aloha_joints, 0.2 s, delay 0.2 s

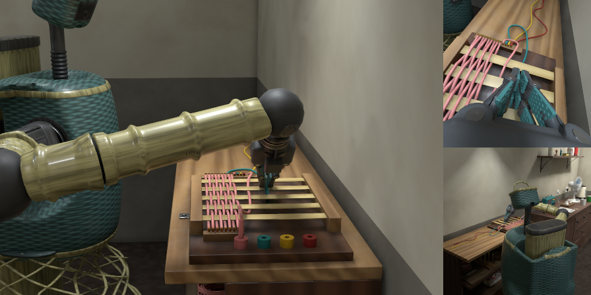R joints 109 60 85 98 -37 -84 -70, 685 -233 75, -24 66 -71, 94 34 0, 4. Torso joints 366. Base. Camera 925 -1334 432, -28 92 -26, 96 29 0
[1.899, 1.041, 1.476, 1.711, -0.649, -1.464, -1.224, 0.03, 0.366, 0.000, 0.000, 0.000]

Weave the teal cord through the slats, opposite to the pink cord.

[1.958, 1.017, 1.437, 1.737, -0.837, -1.522, -1.170, 0.00, 0.365, 0.000, 0.000, 0.000]
